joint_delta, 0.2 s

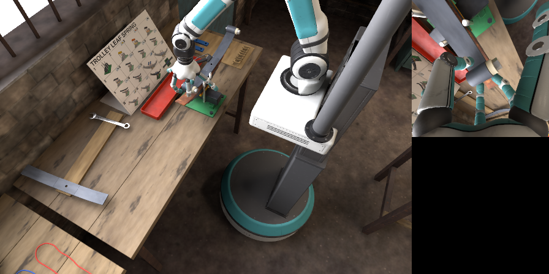R joints -18 18 124 0 38 -72, 467 130 1054, 0 0 -100, 0 100 0, 50, tips 0 -33 146, 113 -36 129, 19 26 147, -20 27 147, -113 -37 129. Torso joints 810. Base. Camera 30 793 1923, 25 -47 -85, -88 -47 0

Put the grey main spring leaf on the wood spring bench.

R500470497500533500511t500494500i500500500m504505500r497505500l500500500 B500500500
